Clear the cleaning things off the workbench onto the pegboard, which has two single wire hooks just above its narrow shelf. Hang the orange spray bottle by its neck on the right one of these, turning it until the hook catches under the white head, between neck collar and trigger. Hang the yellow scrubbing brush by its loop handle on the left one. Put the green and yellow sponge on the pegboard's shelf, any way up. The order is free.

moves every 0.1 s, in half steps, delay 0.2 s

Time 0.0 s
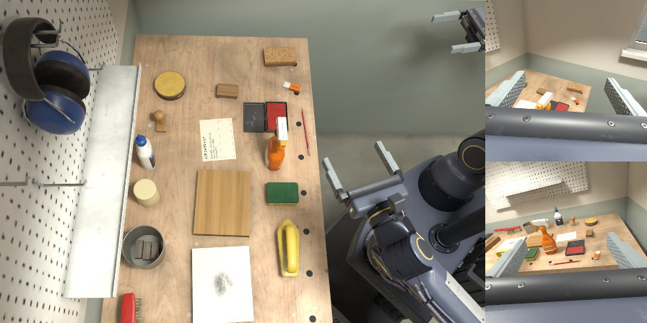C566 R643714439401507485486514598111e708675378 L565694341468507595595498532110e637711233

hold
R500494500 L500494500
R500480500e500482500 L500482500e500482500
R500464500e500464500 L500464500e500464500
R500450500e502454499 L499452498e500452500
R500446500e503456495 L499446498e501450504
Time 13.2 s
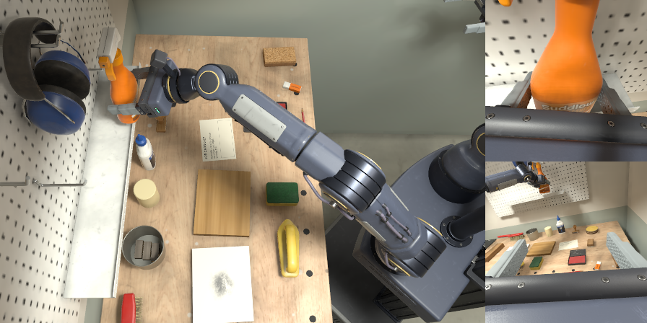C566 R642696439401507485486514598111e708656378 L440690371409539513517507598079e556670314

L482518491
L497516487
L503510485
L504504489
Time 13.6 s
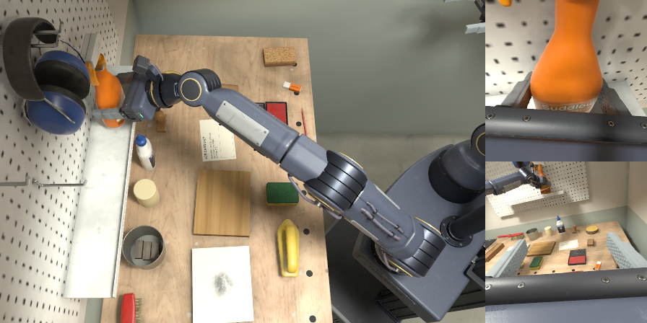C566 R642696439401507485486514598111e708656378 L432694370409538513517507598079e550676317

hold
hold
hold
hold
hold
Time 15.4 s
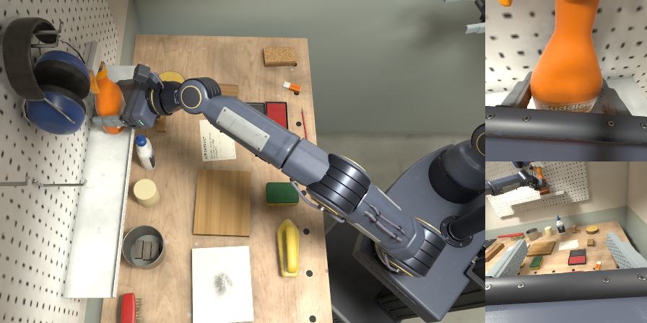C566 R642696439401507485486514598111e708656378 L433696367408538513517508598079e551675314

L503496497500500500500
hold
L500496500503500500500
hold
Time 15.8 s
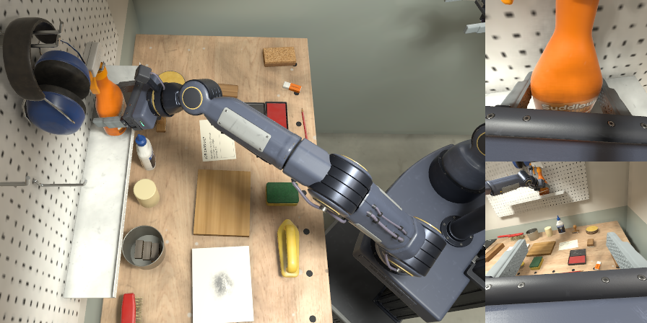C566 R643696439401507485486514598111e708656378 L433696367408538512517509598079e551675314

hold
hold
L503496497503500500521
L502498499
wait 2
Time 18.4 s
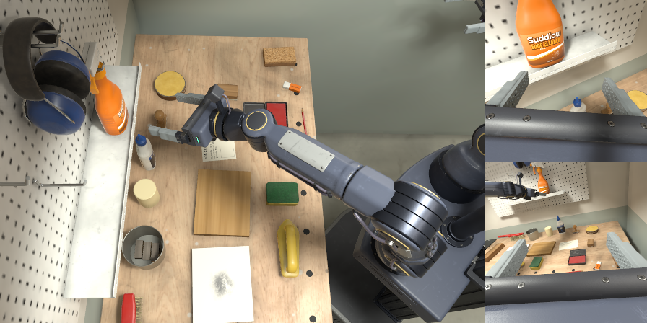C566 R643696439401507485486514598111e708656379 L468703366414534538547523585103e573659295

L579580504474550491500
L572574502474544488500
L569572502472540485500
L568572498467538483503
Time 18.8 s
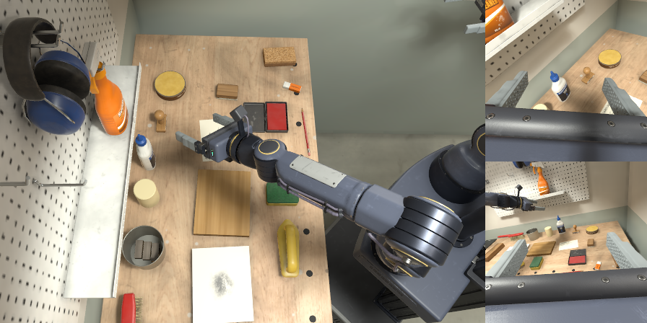C566 R642696439401507485486514598111e708656379 L484719367434546559574533558103e577657289

L570574493463536481500
L572574492461532478500
L573574491458530478500
L570572491455526478500
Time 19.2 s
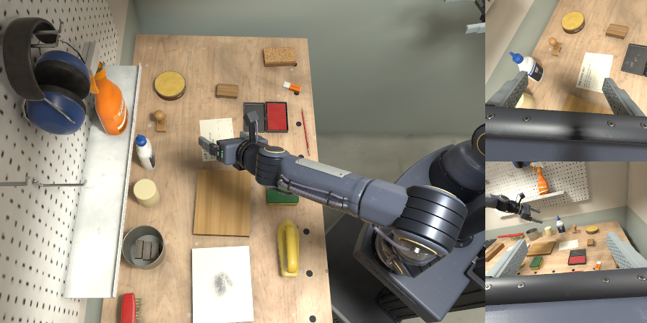C566 R642696439401507485486514598111e708656379 L499735367458568560591532528106e579656293

L569572489452520477500e504500567
L566568489451514481500
L567566486448512481500
L564564483447508484500
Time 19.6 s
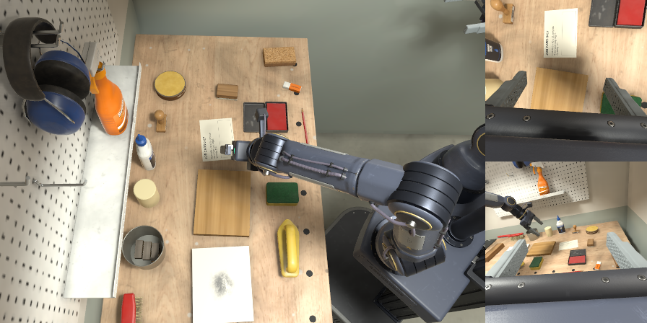C566 R642696439401507485486514598111e708656378 L513750366480590539598521503106e579656303

L566564482446504485500
L562560484446498488500
L561558483444494492503
L558554482446492495500
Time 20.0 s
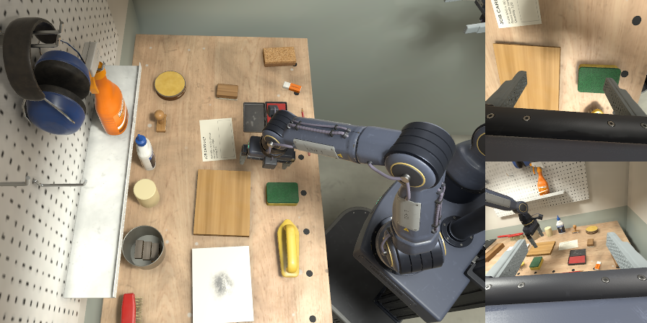C566 R642696439401507485486514598111e708656378 L527764363493600503599508493106e582658321

L557552484448490497500
L547542487456492498500
L535532489466494497500
L522518492482496497500
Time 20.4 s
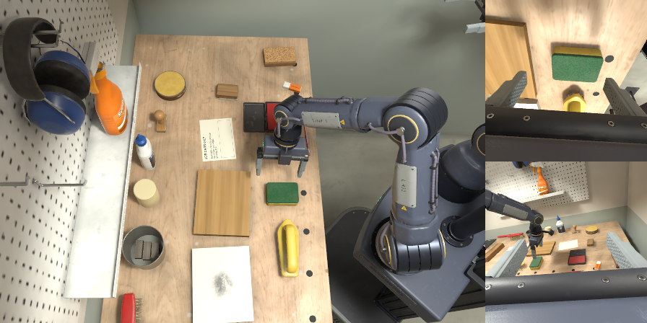C566 R643696439401507485486514598111e708656378 L539775360498594465600502498109e588667345

L509508495493498498500
hold
hold
hold
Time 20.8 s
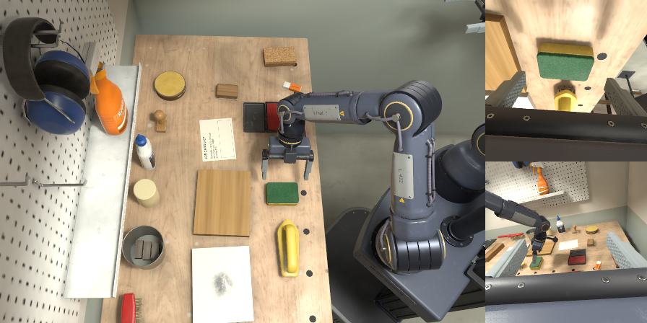C566 R643696439401507485486514598111e708656378 L543779359500589454600500500109e590673354

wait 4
L497498497
hold
hold
L500500497
hold
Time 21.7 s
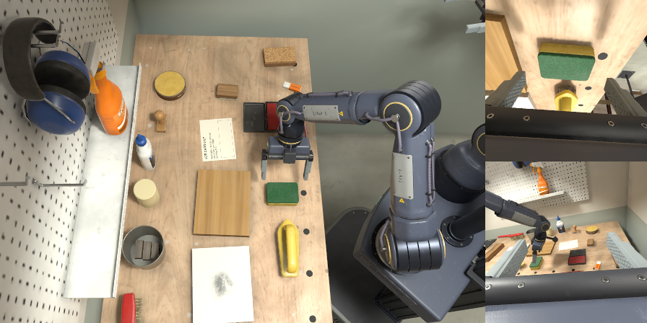C566 R643696439401507485486514598111e708656378 L542779359500589454600500500109e590673354

L501516489
L500536479
L501554470
L500560469
L500556469
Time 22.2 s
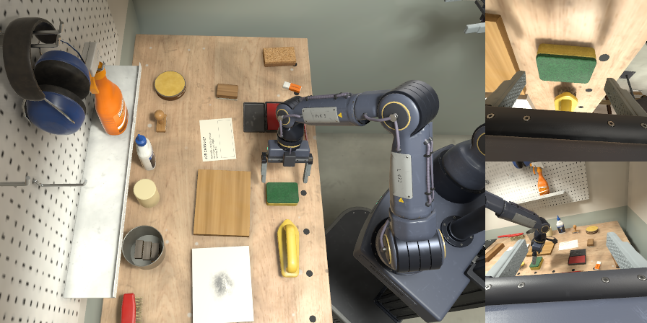C566 R643696439401507485486514598111e708656378 L542782357500589454600500500109e589675355

L499544474
L500526484
hold
hold
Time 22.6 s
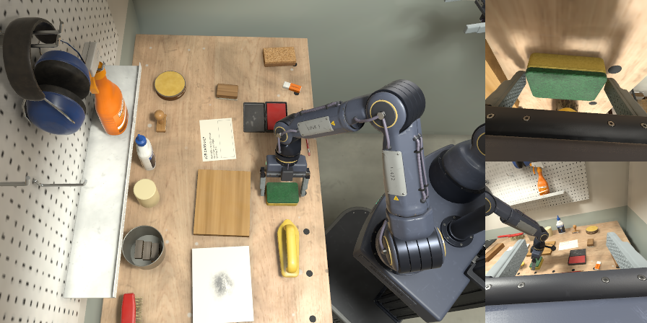C566 R643696439401507485486514598111e708656378 L542794352500589454600500500109e585680359

L500498497501498502463
hold
L499498498500500500500
hold
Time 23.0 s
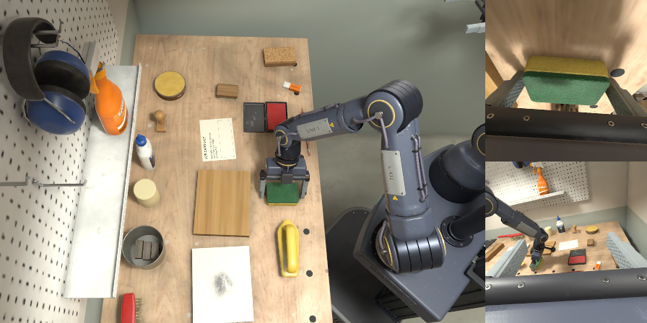C566 R643696439401507485486514598111e708656378 L542795351500589454600500500109e585680359

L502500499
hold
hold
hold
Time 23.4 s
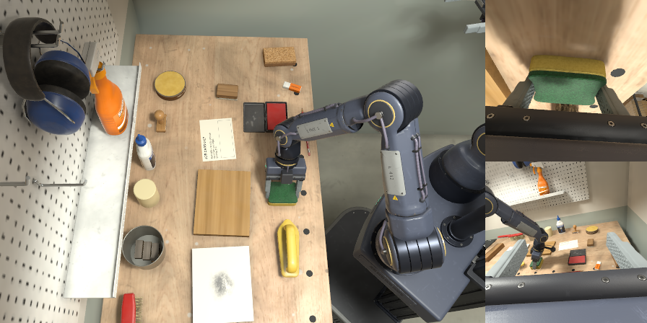C566 R643696439401507485486514598111e708656378 L542795351500589454600500500076e585680359

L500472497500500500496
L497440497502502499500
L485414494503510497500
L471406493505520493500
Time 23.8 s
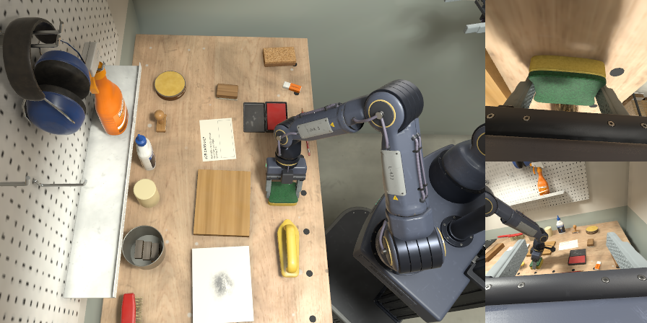C566 R643696439401507485486514598111e708656378 L542794351500589454600500500075e586679359

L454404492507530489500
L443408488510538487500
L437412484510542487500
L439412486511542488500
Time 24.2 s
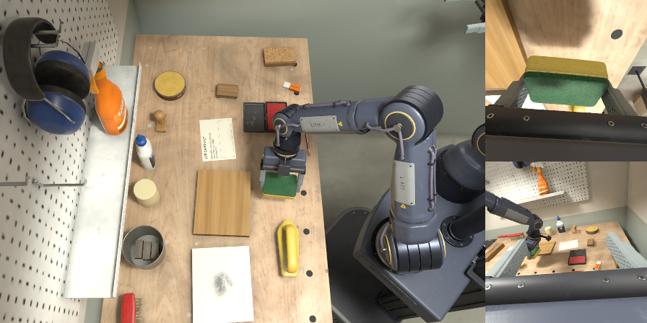C566 R643696439401507485486514598111e708656378 L537774350498591458599496486091e587668346

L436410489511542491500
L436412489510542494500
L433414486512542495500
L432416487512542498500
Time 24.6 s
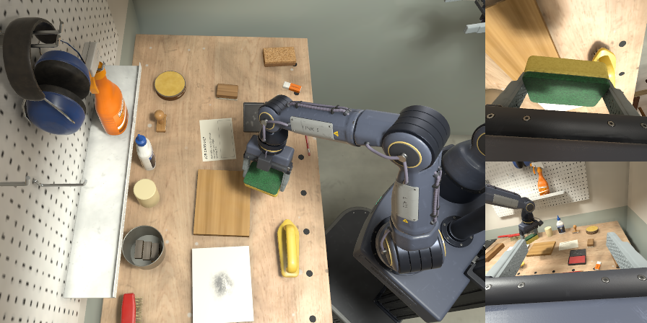C566 R643696439401507485486514598111e708656378 L523756348494594467589490457094e583660330

L429416487511542501500
L427418488511540504500
L424420488511540509500
L422422487510542512500
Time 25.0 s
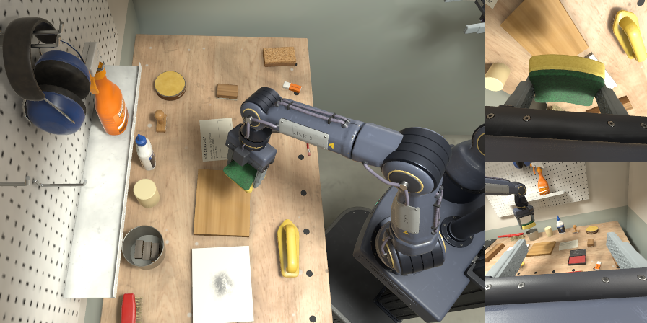C566 R643696439401507485486514598111e708656378 L509738345487597478571494430074e580658318

L418424486508542516500
L413426484507540520500
L409432482503538526500
L404436481499536530500
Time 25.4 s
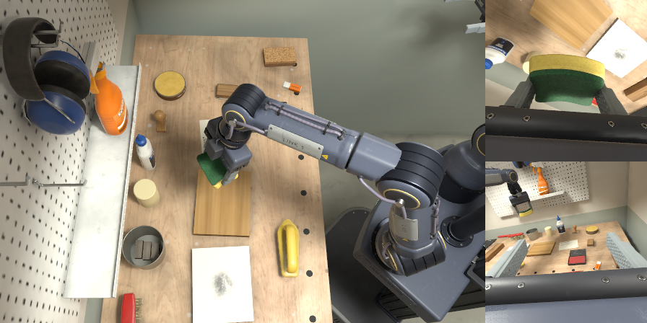C566 R643696439401507485486514598111e708656378 L492721342475596491547504412074e576658312

L401440481496534532500
L397444479491532536500
L394448476486528540500
L395454478484522540500
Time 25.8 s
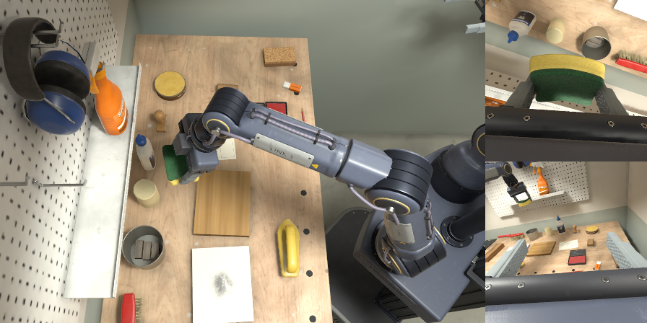C566 R642696439401507485486514598111e708656378 L472708338455589499521510403074e571660310

L401470484486516533500
L406488490489510525500
L418508496
L433522498499502506500
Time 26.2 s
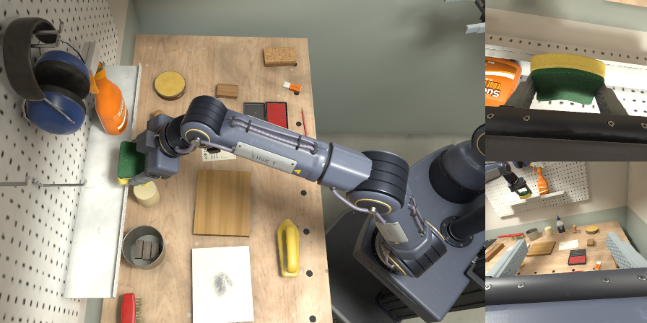C566 R643696439401507485486514598111e708656378 L450698334434575500502502400074e563665312

L462532498
L487534497
L502522499
hold
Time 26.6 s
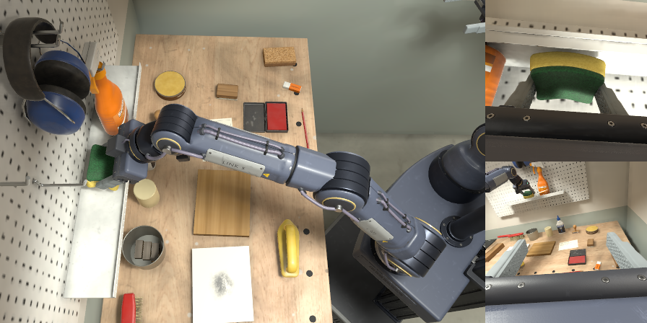C566 R642696439401507485486514598111e708656378 L435703333430571500500500400074e552674315

L503500500
hold
hold
hold
hold
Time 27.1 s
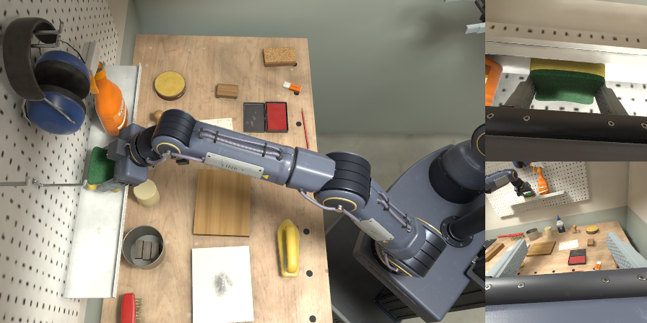C566 R642696439401507485486514598111e708656378 L435705333429571500500500400074e552674315

L503498500
hold
hold
hold
L503500497500500500522
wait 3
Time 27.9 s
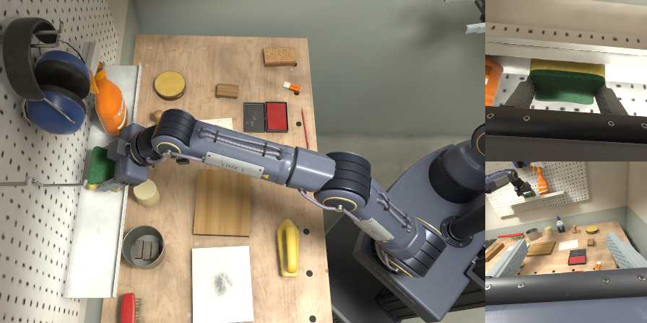C566 R642696439401507485486514598111e708656378 L435706333429571500500500400077e553674315

hold
hold
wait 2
L523478499
L544458500
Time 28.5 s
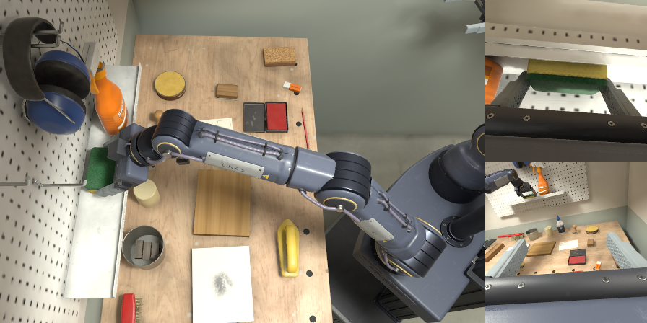C566 R642696439401507485486514598111e708656378 L435706333429571500500500400096e553674315

L567448496497500497500
L583460493494502490494
L594498491486504480500
L601538486481504471489
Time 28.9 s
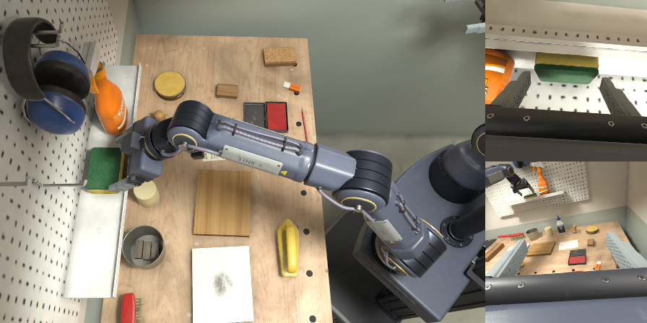C566 R642696439401507485486514598111e708656378 L445698333430572499500499400096e560668313

L602562485475506466500
L601568483472508466494
L602570482469508469500
L601568481467508473495
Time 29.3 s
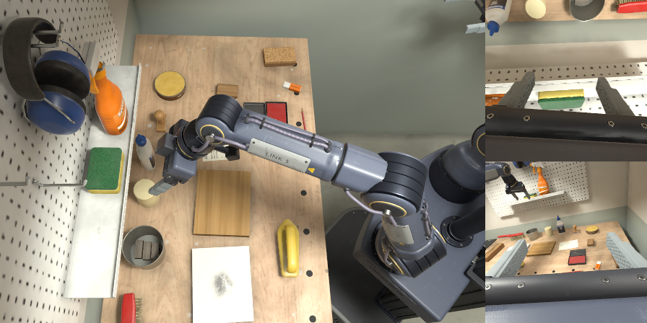C566 R642696439401507485486514598111e708656378 L466706331446583491494485401081e570661309

L601566481465508477500
L598564480462510480495
L598564480460510484500
L595562480460512486494
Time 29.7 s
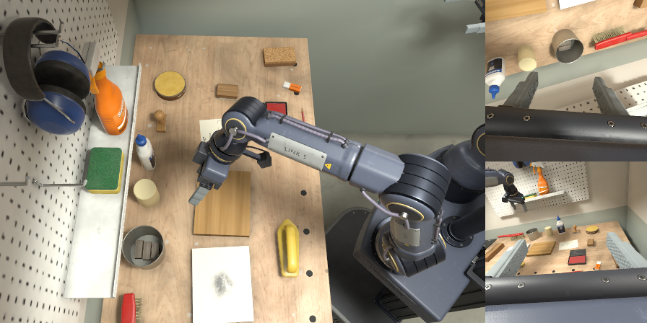C566 R642696439401507485486514598111e708656378 L486720328460588473484464408071e577657307

L594560481461514491500
L592560483459516495495
L591558481457516499500
L590558482457518502495
